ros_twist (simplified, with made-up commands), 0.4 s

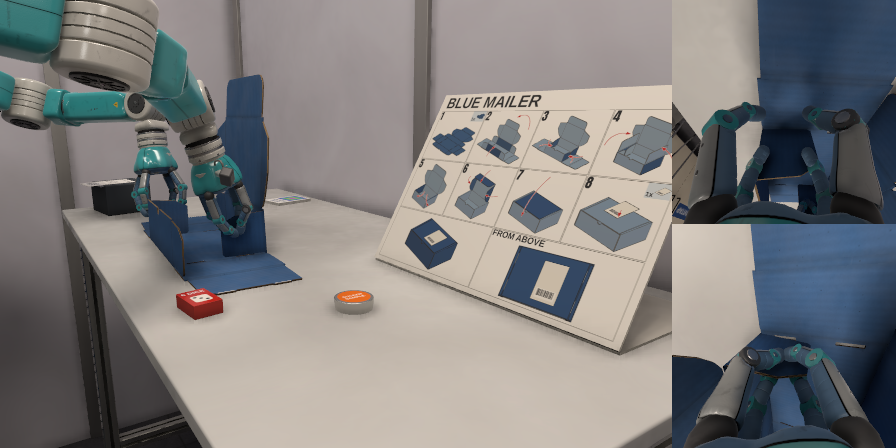R 554 -91 50, 30 -2 -95, -61 76 -21, 1, tips 0 -7 121, 7 0 122, 0 7 124, -7 0 121. L 494 175 51, 0 -21 -98, 71 69 -15, 55, tips 0 35 123, 35 0 123, 0 -34 123, -40 0 124. Base. Camera 247 -930 244, 50 84 -21, 85 -52 -2

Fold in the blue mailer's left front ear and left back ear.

right_twist: {linear: {x: 0.000, y: 0.000, z: 0.000}, angular: {x: 0.00, y: 0.00, z: 0.00}}
right_gripper: {position: 0.000}
right_thumb: {thumb_x: 0.000, thumb_y: 0.000, thumb_z: 0.000}
right_index: {index_x: 0.000, index_y: 0.000, index_z: 0.000}
right_middle: {middle_x: 0.000, middle_y: 0.001, middle_z: -0.001}
right_ring: {ring_x: 0.000, ring_y: 0.000, ring_z: 0.001}
left_twist: {linear: {x: -0.015, y: -0.047, z: -0.001}, angular: {x: -0.10, y: -0.01, z: 0.01}}
left_gripper: {position: 0.058}
left_thumb: {thumb_x: 0.000, thumb_y: 0.000, thumb_z: 0.000}
left_index: {index_x: 0.000, index_y: 0.000, index_z: 0.000}
left_middle: {middle_x: 0.000, middle_y: -0.003, middle_z: -0.001}
left_ring: {ring_x: 0.007, ring_y: 0.000, ring_z: 0.000}
cmd_vel: {linear: {x: 0.000, y: 0.000}, angular: {z: 0.000}}
